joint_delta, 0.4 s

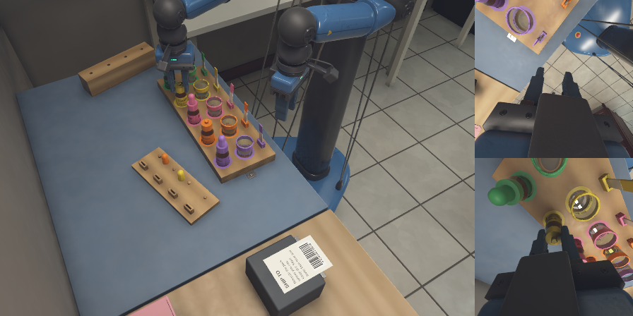R joints -28 6 93 0 -99 148, 424 -32 88, 0 0 -100, -87 49 -1, 27. L joints 8 -28 133 0 -105 -69, 258 239 145, 1 0 -100, -88 -48 0, 35. Torso joints 832. Base. Camera 695 777 792, -31 -55 -77, -87 49 0

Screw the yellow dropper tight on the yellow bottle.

R500494510500497502487 L500499502500499500500 B500500500
